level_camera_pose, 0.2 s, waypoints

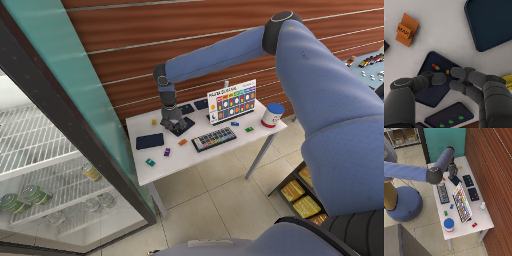R -102 676 615, 3 99 11, -96 0 28, 7, tips 0 -15 159, 15 14 160, -15 14 160. Base. Camera 685, 0 74 67, 100 0 0
R475669404503599511404500528007t500500500i500500500m500500500 B500500500

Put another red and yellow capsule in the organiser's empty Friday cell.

R475669404504599511404500528000t500504500i500495500m500495500
